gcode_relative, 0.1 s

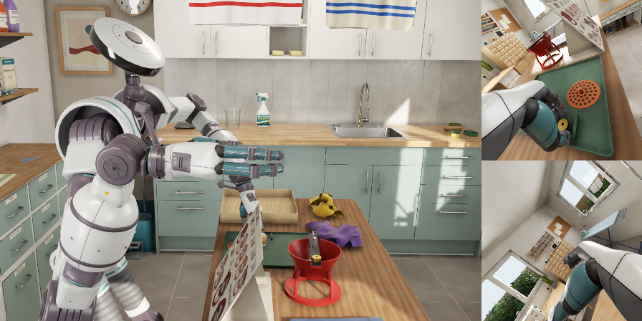R 549 -599 1394, 79 61 -6, 61 -79 3, 119, tips 21 -14 152, 30 130 154, 6 130 155. L 445 315 828, -1 -1 -100, -63 78 0, 32, tips 22 -32 153, 34 -84 155, 9 -84 155. Base. Camera 640 -1474 1612, -13 96 -26, 99 13 1

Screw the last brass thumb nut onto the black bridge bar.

T2 G91 G1 X0.0 Y0.0 Z0.0 A0.0 B0.0 C0.0 S31.3
T2 M100 (index) 0.1 2.1 0.0
